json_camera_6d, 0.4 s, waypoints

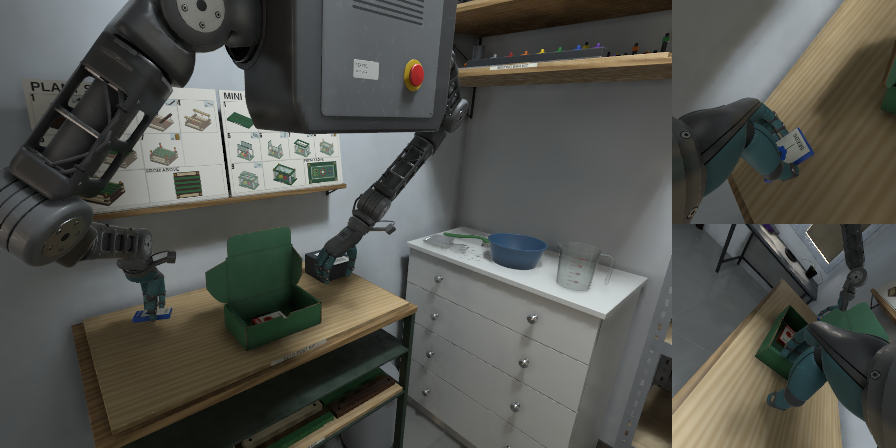R 3 143 1043, -13 90 42, -81 14 -57, 63, tips 15 8 124, 21 86 125, 4 86 125, -13 85 122. L -454 220 943, 1 99 15, 24 14 -96, 44, tips 15 -15 125, 21 -74 125, 4 -74 125, -12 -74 121. Base. Camera 1446, 2 -96 -29
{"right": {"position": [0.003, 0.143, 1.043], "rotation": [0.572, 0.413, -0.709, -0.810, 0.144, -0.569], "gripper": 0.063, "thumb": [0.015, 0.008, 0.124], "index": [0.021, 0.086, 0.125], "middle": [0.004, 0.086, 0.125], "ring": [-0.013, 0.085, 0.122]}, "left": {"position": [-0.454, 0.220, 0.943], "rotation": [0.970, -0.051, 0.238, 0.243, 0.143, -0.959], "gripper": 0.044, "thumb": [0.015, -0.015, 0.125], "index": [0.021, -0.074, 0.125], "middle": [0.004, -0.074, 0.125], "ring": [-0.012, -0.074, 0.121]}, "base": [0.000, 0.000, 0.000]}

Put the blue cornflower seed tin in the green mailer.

{"right": {"position": [0.003, 0.143, 1.043], "rotation": [0.571, 0.413, -0.709, -0.810, 0.144, -0.569], "gripper": 0.063, "thumb": [0.015, 0.009, 0.124], "index": [0.021, 0.086, 0.125], "middle": [0.004, 0.086, 0.125], "ring": [-0.012, 0.085, 0.122]}, "left": {"position": [-0.375, 0.218, 0.849], "rotation": [0.944, -0.074, 0.320, 0.319, -0.027, -0.947], "gripper": 0.030, "thumb": [0.015, -0.042, 0.119], "index": [0.021, -0.059, 0.122], "middle": [0.004, -0.065, 0.123], "ring": [-0.013, -0.071, 0.121]}, "base": [0.000, 0.000, 0.000]}
